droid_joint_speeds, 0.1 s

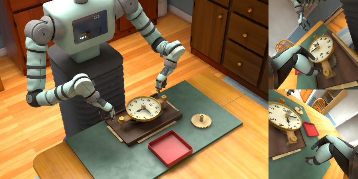R joints 19 25 -19 123 61 -104 41, 425 -141 156, 1 0 -100, 86 51 0, 18, tips 13 18 105, 13 62 105, 5 36 62. L joints 21 28 -7 112 99 -115 -2, 414 180 160, 1 0 -100, -29 96 0, 19, tips 13 -17 105, 13 -61 105, 5 -37 62. Torso joints 287. Base. Camera 1453 -682 1264, -64 43 -63, 58 81 -3

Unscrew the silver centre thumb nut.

[0.08, 0.24, 0.07, -0.20, 0.75, 0.25, -0.99, 0.82, 0.000, 0.012, -0.004, 0.000, -0.019, -0.005, 0.000, 0.000, 0.000, 0.60, 0.13, -0.50, -0.72, 1.20, -0.67, -0.97, 0.80, -0.005, 0.085, 0.027, -0.008, -0.065, 0.026, -0.005, 0.000, 0.014, 0.001, 0.000, 0.000, 0.00]
